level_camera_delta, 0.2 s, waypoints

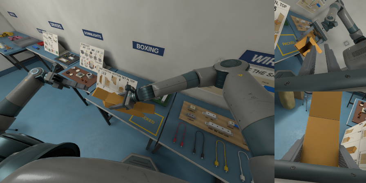R -158 502 335, -82 55 13, 16 0 99, 71. L -300 382 357, 96 18 -19, 7 -89 -45, 24. Base. Camera 754, 0 76 65, 100 0 0

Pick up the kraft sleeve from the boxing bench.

R500500500500500499491 L516470498465493496504 B500500500
